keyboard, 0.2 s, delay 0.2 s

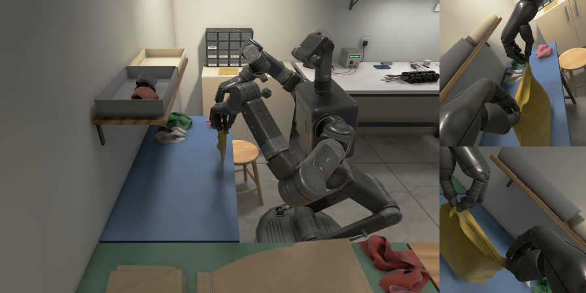R 20 485 1032, -23 97 -7, -93 -24 -28, 0, tips 15 42 123, 21 57 125, 4 55 124, -12 52 121, -28 54 109. L 20 487 871, -7 99 13, 50 15 -85, 0, tips 15 -42 123, 21 -55 125, 4 -53 124, -12 -50 122, -28 -51 109. Base. Camera 1538, 0 55 84, 100 0 0

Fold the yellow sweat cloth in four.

R> a4 f19 L> a4 f18
